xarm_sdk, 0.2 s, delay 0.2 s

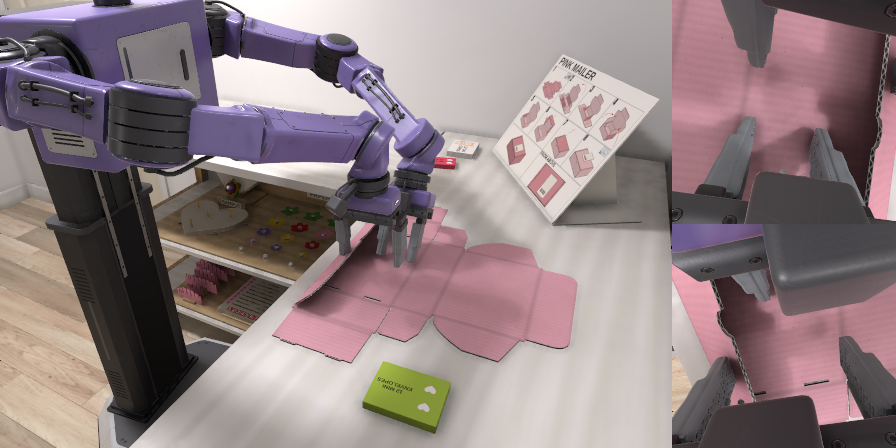R 534 -42 852, 4 0 -100, 99 -13 4, 94. L 567 21 820, -6 -47 -88, -99 13 0, 49. Base. Camera 736 -750 1336, -31 81 -50, 94 34 -3
right.set_servo_cartesian([534.3, -41.8, 852.4, 177.5, -0.2, 82.7])
right.set_gripper_position(850)
left.set_servo_cartesian([566.6, 20.7, 819.8, -179.7, -28.2, -97.4])
left.set_gripper_position(447)
base.move(0.0, 0.0, 0.0)

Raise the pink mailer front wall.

right.set_servo_cartesian([481.2, -49.9, 896.6, 177.3, -0.1, 82.7])
left.set_servo_cartesian([565.4, 20.4, 808.7, -180.0, -27.9, -97.5])
left.set_gripper_position(453)
